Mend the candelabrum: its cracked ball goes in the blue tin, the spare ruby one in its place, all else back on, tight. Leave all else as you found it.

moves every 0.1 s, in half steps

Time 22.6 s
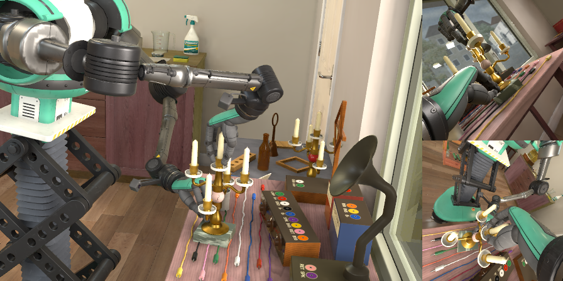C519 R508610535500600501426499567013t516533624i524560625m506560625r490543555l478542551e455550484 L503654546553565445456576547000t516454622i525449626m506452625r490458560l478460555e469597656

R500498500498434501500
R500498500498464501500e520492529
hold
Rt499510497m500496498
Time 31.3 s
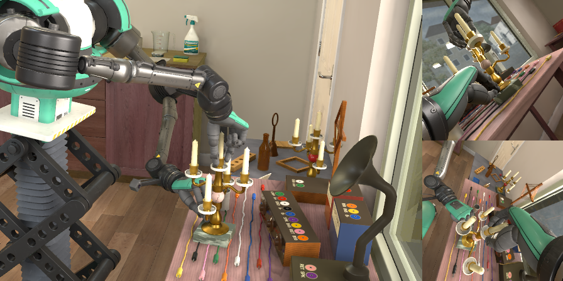C519 R508610535499600499553501585025t515527624i524567625m506567625r491540562l479539556e433544465 L503654546553565445456576547000t516454622i525449626m506452625r490458560l478460555e469597656

R497502503500576500500r500500502l500500502
R499500504500574500500r500500502l500500502
R499500504500574500500e501478504
R501498502500576500500r499500502
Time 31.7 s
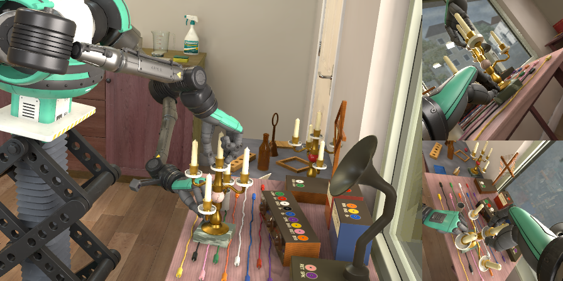C519 R507610535499600499588501547026t515527625i524567625m506567625r491540564l478539559e430538464 L503654546553565445456576547000t516454622i525449626m506452625r490458560l478460555e469597656

R502498499500584500500l500500501
R503498501500596500500e542500524
R503498501500606500500r500500501
R503500501500612500500e578496559
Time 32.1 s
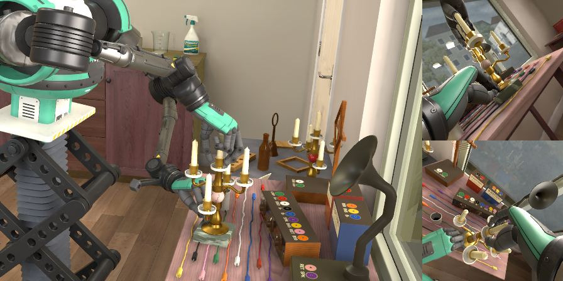C519 R507610535499600501598501481026t515527625i524567625m506567625r490540566l478539559e438537468 L503654546553565445456576547000t516454622i525449626m506452625r490458560l478460555e469598656

R503500501498614501500
R501500502498614501500e581502577
R500500500496602501500
R500500500497584503500
